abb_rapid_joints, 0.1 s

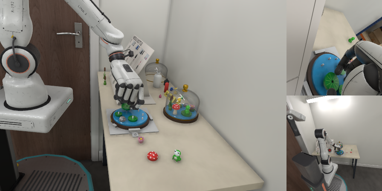R joints -19 -2 138 -68 54 84, 466 8 824, -10 -11 -99, 74 -68 0, 23, tips 23 35 155, 24 95 157, 9 64 89, -14 61 79, -31 60 72. Torso joints 407. Base. Camera 520 -749 1233, 2 91 -42, 100 3 9
MoveAbsJ [-19.0,-2.5,138.1,-68.2,54.0,83.7], vmax, fine, tool0;
g_MoveTo 23.0;
Set_thumb [23.5,35.4,155.0];
Set_index [23.9,95.1,156.8];
Set_middle [9.1,64.3,89.3];
Set_ring [-14.0,61.0,79.4];
Set_little [-30.9,59.9,72.1];
Set_torso [406.6];
Set_base [0.0,0.0,0.0];

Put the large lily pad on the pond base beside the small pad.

MoveAbsJ [-19.1,-1.8,138.2,-68.7,53.4,85.0], vmax, fine, tool0;
g_MoveTo 8.1;
Set_thumb [23.3,42.7,152.7];
Set_index [24.8,86.4,153.1];
Set_middle [9.1,63.5,90.0];
Set_ring [-14.2,61.2,79.1];
Set_little [-30.3,59.9,72.0];
Set_base [0.0,0.1,0.0];
